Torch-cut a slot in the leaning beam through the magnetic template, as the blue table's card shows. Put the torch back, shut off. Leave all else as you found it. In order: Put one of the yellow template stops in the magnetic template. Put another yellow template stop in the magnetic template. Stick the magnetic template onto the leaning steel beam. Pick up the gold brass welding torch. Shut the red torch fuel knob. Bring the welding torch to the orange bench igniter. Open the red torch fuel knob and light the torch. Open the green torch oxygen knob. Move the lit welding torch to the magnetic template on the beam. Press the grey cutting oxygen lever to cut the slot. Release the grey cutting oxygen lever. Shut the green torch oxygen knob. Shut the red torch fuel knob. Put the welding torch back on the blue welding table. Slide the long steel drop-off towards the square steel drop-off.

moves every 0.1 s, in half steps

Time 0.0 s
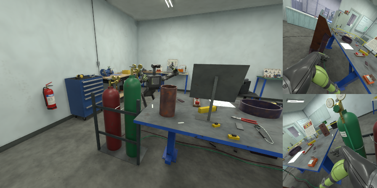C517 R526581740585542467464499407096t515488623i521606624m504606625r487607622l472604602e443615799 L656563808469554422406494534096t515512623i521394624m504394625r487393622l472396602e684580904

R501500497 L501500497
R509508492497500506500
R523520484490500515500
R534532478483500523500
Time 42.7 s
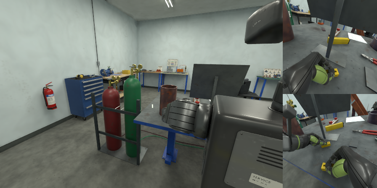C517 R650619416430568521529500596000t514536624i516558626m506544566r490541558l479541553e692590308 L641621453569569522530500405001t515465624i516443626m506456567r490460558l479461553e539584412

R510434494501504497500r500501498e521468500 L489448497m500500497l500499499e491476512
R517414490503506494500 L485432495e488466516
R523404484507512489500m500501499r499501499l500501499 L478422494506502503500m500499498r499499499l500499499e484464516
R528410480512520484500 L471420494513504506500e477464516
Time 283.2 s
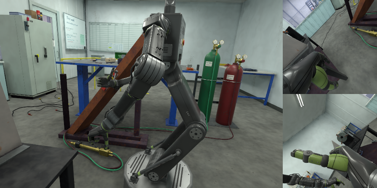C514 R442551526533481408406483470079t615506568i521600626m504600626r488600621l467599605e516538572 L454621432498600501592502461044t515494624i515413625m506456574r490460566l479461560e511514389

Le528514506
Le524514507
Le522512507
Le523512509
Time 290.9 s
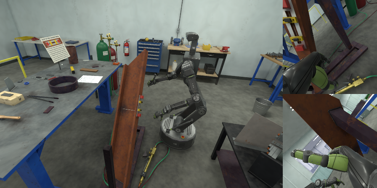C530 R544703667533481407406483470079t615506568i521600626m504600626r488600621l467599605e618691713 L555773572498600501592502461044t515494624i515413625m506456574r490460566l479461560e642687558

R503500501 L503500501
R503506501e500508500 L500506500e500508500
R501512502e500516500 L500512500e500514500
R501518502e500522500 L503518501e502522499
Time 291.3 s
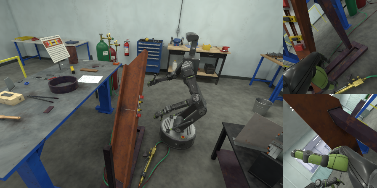C530 R544705667533481407406483470079t615506568i521600626m504600626r488600621l467599605e618692713 L555774572498600501592502461044t515494624i515413625m506456574r490460566l479461560e642689558

R502524499e500526500 L503522501e502526499
R503532501e500534500 L501530502e500534500
R501536502e500540500 L501536502e500540500
R501542502e500542500 L500542500e500544500
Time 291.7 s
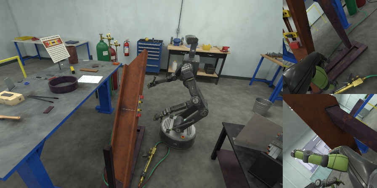C530 R544712667533481407406483470079t615506568i521600626m504600626r488600621l467599605e618699713 L556781572498600501592502461044t515494624i515413625m506456574r490460566l479461560e642696558

R503548501e496540499 L502546499e497542499
R503550501e493538498 L501550502e494542500
R501544502e497540499 L501546502e496542501
R499538503e500542500 L500536500e502540499
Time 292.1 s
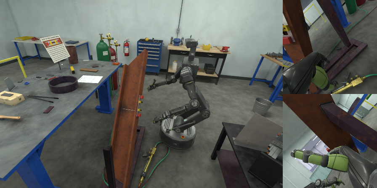C530 R544722667533481408406483470079t615506568i521600626m504600626r488600621l467599605e617708713 L555792572498600501592502461044t515494624i515413625m506456574r490460566l479461560e641705558

R501542502e500542500 L502538499e502542499
R501540502e500542500 L500540500e500542500
R501540502e500542500 L501542502e500542500
R501538502e503542501 L501538502e502542499
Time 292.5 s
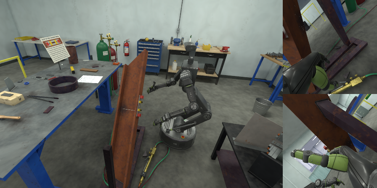C530 R544731667533481407406483470079t615506568i521600626m504600626r488600621l467599605e617717713 L556801572498600501592502461044t515494624i515413625m506456574r490460566l479461560e641714558

R501540502e500542500 L501538502e502540499
R501542502e500542500 L501540502e500542500
R500540500e500542500 L500540500e501542502
R500538500e503542501 L500536500e501540502
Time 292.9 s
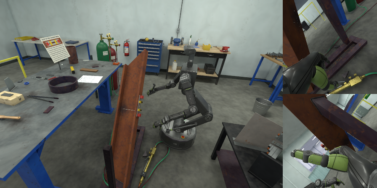C530 R544740667533481407406483470079t615506568i521600626m504600626r488600621l467599605e617726713 L556810572498600501592502461044t515494624i515413625m506456574r490460566l479461560e641724558

R501540502e500540500 L501538502e500540500
R501542502e500540500 L501540502e500540500
R501538502e500540500 L500538500e500540500
R501538502e500540500 L500538500e500540500
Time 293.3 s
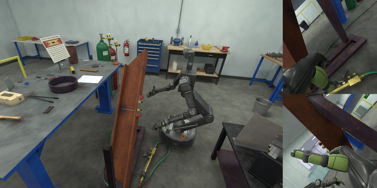C530 R544749666533481407406483470079t615506568i521600626m504600626r488600621l467599605e617735713 L556819572498600501592502461044t515494624i515413625m506456574r490460566l479461560e641732558

R501538502e500540500 L501538502e500540500
R501540502e500540500 L501538502e500540500
R501540502e500540500 L500538500e500540500
R501538502e500540500 L500536500e500540500
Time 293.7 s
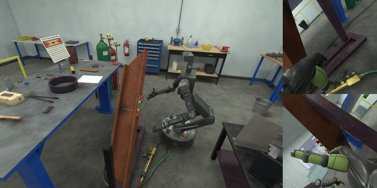C530 R544758667533481407406483470079t615506568i521600626m504600626r488600621l467599605e617744713 L556828572498600501592502461044t515494624i515413625m506456574r490460566l479461560e641741558

R499538503e500540500 L501536502e500540500
R498538501e500542500 L501536502e502540499
R500540500e500542500 L500540500e500542500
R501540502e503542501 L500540500e500542500
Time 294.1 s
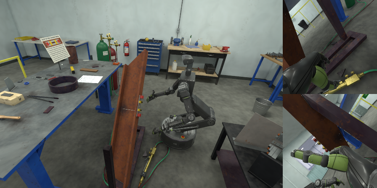C530 R544766667533481407406483470079t615506568i521600626m504600626r488600621l467599605e617752713 L556835572498600501592502461044t515494624i515413625m506456574r490460566l479461560e642750558

R501540502e500542500 L498540501e500542500
R501542502e500542500 L501542502e500542500
R500542500e500540500 L501542502e500542500
R499542503e500540500 L500540500e500542500
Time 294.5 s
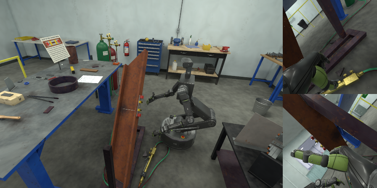C530 R544776666533481407406483470079t615506568i521600626m504600626r488600621l467599605e617762713 L556846572498600501592502461044t515494624i515413625m506456574r490460566l479461560e641759558

R499540503e500542500 L500538500e500542500
R501538502e502544499 L501538502e502542499
R500540500e502542499 L501538502e500542500
R501542502e500542500 L500540500e500542500
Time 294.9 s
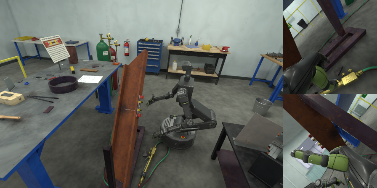C530 R544785667533481407406483470079t615506568i521600626m504600626r488600621l467599605e617771713 L556855572498600501592502461044t515494624i515413625m506456574r490460566l479461560e642768558

R499542503e498540501 L498542501e498542501
R500542500e500540500 L498540501e498542501
R500540500e500542500 L500538500e500540500
R501538502e502542499 L500538500e502540499
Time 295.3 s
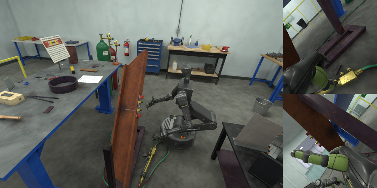C530 R544794666533481407406483470079t615506568i521600626m504600626r488600621l467599605e617780713 L556864572498600501592502461044t515494624i515413625m506456574r490460566l479461560e642777558

R499536503e503542501 L501536502e502540499
R498534501e505544503 L501532502e504540501
R500526500e507540502 L500524500e506536500
R501520502e504528501 L500518500e502524499
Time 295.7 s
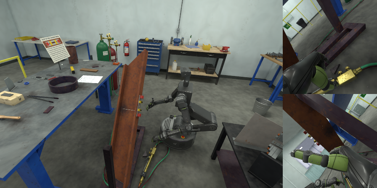C530 R544801666533481407406483470079t615506568i521600626m504600626r488600621l467599605e618789713 L556871572498600501592502461044t515494624i515413625m506456574r490460566l479461560e642785558

R501512502e500514500 L500512500e500514500
R499506503e498506501 Le498506501
L499502503
hold
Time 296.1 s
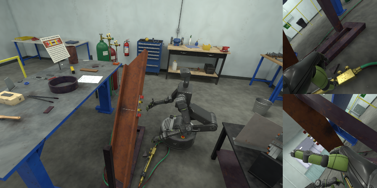C530 R544803667533481407406483470079t615506568i521600626m504600626r488600621l467599605e618791713 L556872572498600501592502461044t515494624i515413625m506456574r490460566l479461560e643787558

hold
R500502500 L500500500
R500508500e500506500 L500506500e499506498
R500522500e500522500 L500520500e499522498
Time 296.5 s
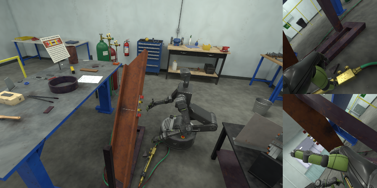C530 R544804667533481407406483470079t615506568i521600626m504600626r488600621l467599605e618791713 L556874572498600501592502461044t515494624i515413625m506456574r490460566l479461560e642788558

R501536502e500536500 L500536500e500536500
R501542502e500542500 L500542500e500542500
R498538501e500542500 L500536500e502540499
R498524501e500528500 L500522500e502528499
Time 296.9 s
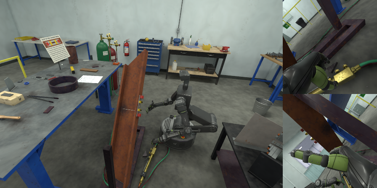C530 R544812667533481407406483470079t615506568i521600626m504600626r488600621l467599605e618799713 L556882572498600501592502461044t515494624i515413625m506456574r490460566l479461560e642796558

hold
hold
hold
hold
hold
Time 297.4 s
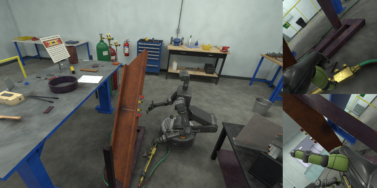C530 R544813667533481407406483470079t615506568i521600626m504600626r488600621l467599605e618801713 L556882572498600501592502461044t515494624i515413625m506456574r490460566l479461560e642797558

L498524501
L498548501
L498558501499500498500
L498554501
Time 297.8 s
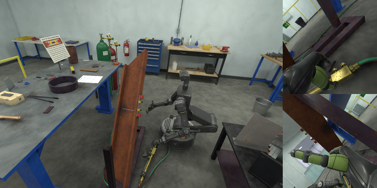C530 R544813667533481407406483470079t615506568i521600626m504600626r488600621l467599605e618801713 L556891572499600501592501461044t515494624i515413625m506456574r490460566l479461560e638799558

L497550499
L499544498497502499500
L500534500
L500526500
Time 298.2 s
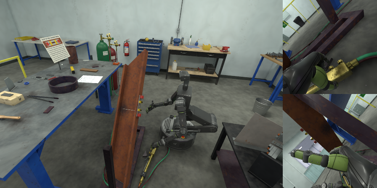C530 R544813667533481407406483470079t615506568i521600626m504600626r488600621l467599605e618801713 L555901572500600500592500460044t515494624i515413625m506456574r490460566l479461560e630801559

R501500502 L498514501
hold
hold
hold
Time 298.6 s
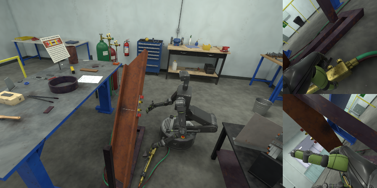C530 R544813667533481407406483470079t615506568i521600626m504600626r488600621l467599605e618801713 L555903572500600500592500460044t515494624i515413625m506456574r490460566l479461560e629801559

L502516499
L502534499500498500500
L500540500
L500538500
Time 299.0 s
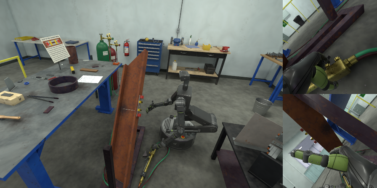C530 R544813667533481407406483470079t615506568i521600626m504600626r488600621l467599605e618801713 L555910572500600500592500461044t515494624i515413625m506456574r490460566l479461560e625804564

L499532498
L500526500
L500514500
hold
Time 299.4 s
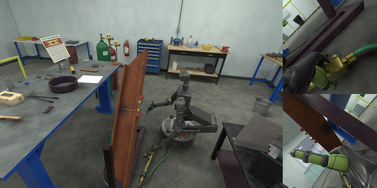C530 R544813667533481407406483470079t615506568i521600626m504600626r488600621l467599605e618801713 L556914572500600500592500461044t515494624i515413625m506456574r490460566l479461560e620806570

hold
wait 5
Lt500495500i500505500
hold
L498500501
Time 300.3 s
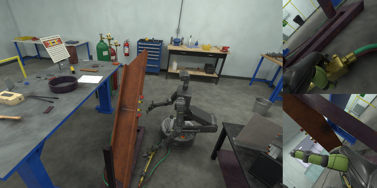C530 R544813667533481407406483470079t615506568i521600626m504600626r488600621l467599605e618801713 L556914572500600500592500461039t515491624i515416625m506456574r490460566l479461560e620806570

Lt500496500i500505500
Lt500496500i500505500
L500498500i500505500
Lt500497500i500505500
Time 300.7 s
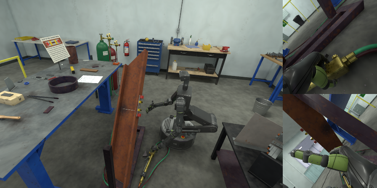C530 R544813667533481407406483470079t615506568i521600626m504600626r488600621l467599605e618801713 L555914572500600500592500461033t515486624i515421626m506456574r490460566l479461560e619806570

Lt500496500i500500499
Lt500496500i500499500
Lt500496500
Lt500496500
Lt500496500
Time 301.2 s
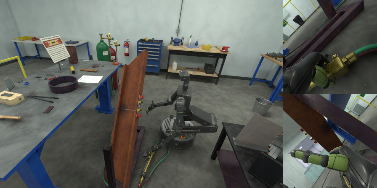C530 R544813667533481407406483470079t615506568i521600626m504600626r488600621l467599605e618801713 L555915572500600500592500461029t515482624i515420625m506456574r490460566l479461560e619806570

Lt500496500
L500498500t500496500
Lt501489498i501513499m500500499r500500499l500500499
Lt502476493i503526494m500500497r500500497l501500497
Lt503466488i504536489
Lm500500497r500500497
Lt503465488i504536489m500500497r500500497l501500497
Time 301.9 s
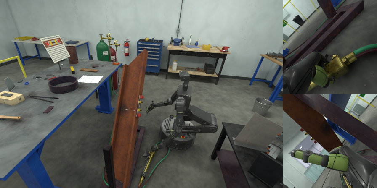C530 R544813667533481407406483470079t615506568i521600626m504600626r488600621l467599605e618801713 L555915572500600500592500461023t514477624i513423625m506456571r490460563l479461557e619806570

Lt504465487i506535489m500500497
Lm500500497r500500497
Lm500500497r500499497l500500498
hold
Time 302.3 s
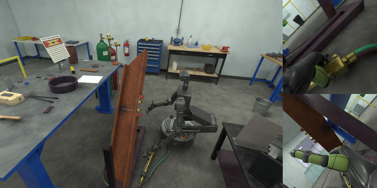C530 R544813667533481407406483470079t615506568i521600626m504600626r488600621l467599605e618801713 L555914571500600500592500461022t516477624i517423626m506456567r490460559l479461554e619806570

Lt502466487m500500497r500499497l500499498
L501494502
L498478501506500498500
L496460501511500494500i503536488m500499498r500499499l500499499
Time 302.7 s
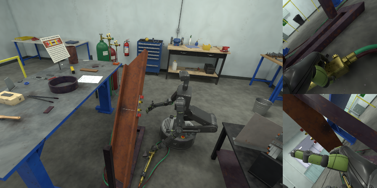C530 R544813667533481407406483470079t615506568i521600626m504600626r488600621l467599605e618801713 L556913571501600501592500462023t516477624i517423626m506456564r490459557l479460552e621806569

L494442502515500493500
L494428500517500495500
L494424502517500495500r499499499l500499499
L494426502517500493500
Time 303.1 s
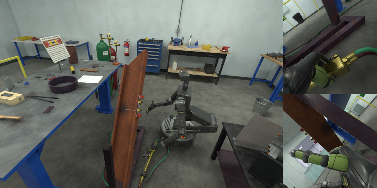C530 R544813667533481407406483470079t615506568i521600626m504600626r488600621l467599605e618801713 L555899572506599514593500463023t516477624i518423626m506455563r490458556l478459551e626800557

L495428504517500493500
L494426502517500495500e507472456
L494424500517500495500e506472458
L494426502515500495500t504466487r500499500e504472461
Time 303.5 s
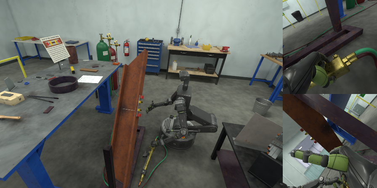C530 R544813667533481407406483470079t615506568i521600626m504600626r488600621l467599605e618801713 L554885572511596525593499464023t516477624i518423626m506455563r490458556l478458551e629794547

L497428505515500495500e503472463
L495428504515500495500e502472468
L497430503515502495500e501474470
L497430503515500495500e502474472
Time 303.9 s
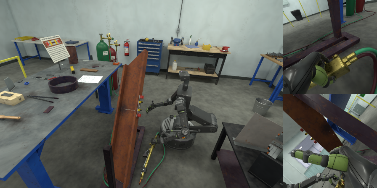C530 R544813667533481407406483470079t615506568i521600626m504600626r488600621l467599605e618800713 L554872574515592535593499464023t516477624i518423626m506455563r490457556l478458551e630788540

L497430503515500495500e502474474
L497432503515500495500e501476477
L499438504513500496500e500480479
L499448504511500496500e501482485
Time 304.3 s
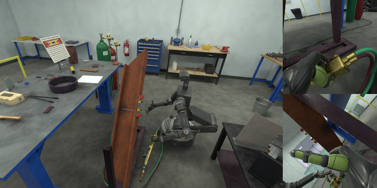C530 R544813667533481407406483470079t615506568i521600626m504600626r488600621l467599605e618801713 L554860575518588544593499464023t515477624i518423626m506455563r490457556l478458551e631782535

L499466503508500499500t506466487e498492492
Le497498497
hold
hold
hold
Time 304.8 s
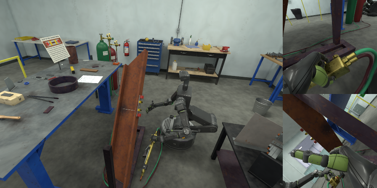C530 R544813667533481407406483470079t615506568i521600626m504600626r488600621l467599605e618801713 L553858575518587547593499465023t516477624i518423626m506455563r490457556l478458551e631781534

L498470501506502498500
L499450503511502496500
L497436505515500495500
L499434504517500495500
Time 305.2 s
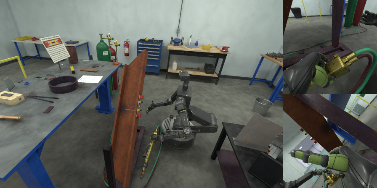C530 R544813667533481407406483470079t615506568i521600626m504600626r488600621l467599605e618801713 L553849576521582554593499464023t515477624i518423626m506455563r490457556l478458551e632778532

L497432505517502495500t507465487
L498432507517502495500e498482486
L498432507519500494500e498484488
L498432507519500494500e499486492
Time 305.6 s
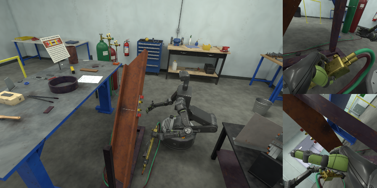C530 R544813667533481407406483470079t615506568i521600626m504600626r488600621l467599605e618801713 L553835577525573564593499464023t516477624i518423626m506455563r490457556l478458551e632775530

L501434508521502493500e498490494
L499434509521500493500e498492494
L499436509520500491500e498492494
L501438510520500491500e499494496
